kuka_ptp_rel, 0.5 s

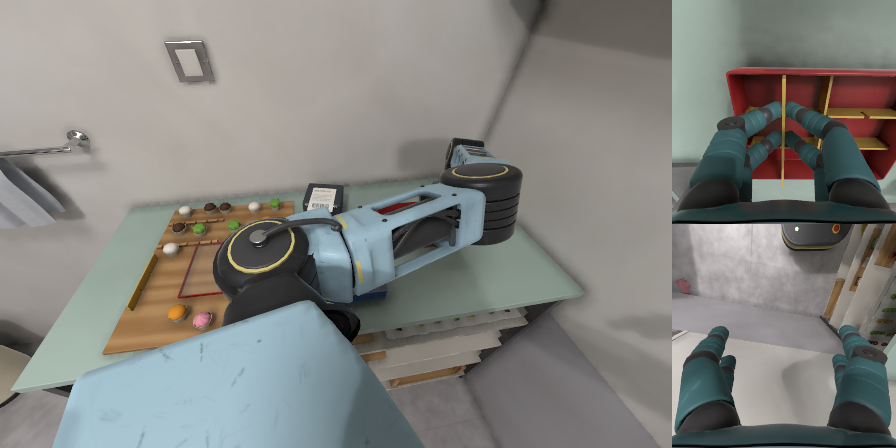R joints 112 47 -97 96 -74 97 140, 484 -205 244, 0 0 -100, 0 100 0, 112, tips 19 -66 131, 19 66 131, -19 66 131, -19 -66 131. L joints 94 -2 111 58 75 74 113, 548 469 53, 0 0 -100, -97 25 0, 0, tips 19 6 131, 19 -7 131, -19 -8 130, -19 6 130. Torso joints 676. Base. Head 70 44. Camera 83 77 559, 25 67 -70, 94 -35 0

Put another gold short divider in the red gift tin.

L: PTP_REL {A1 -2.14, A2 0.77, A3 0.96, A4 -1.22, A5 1.20, A6 -1.87, A7 0.05}
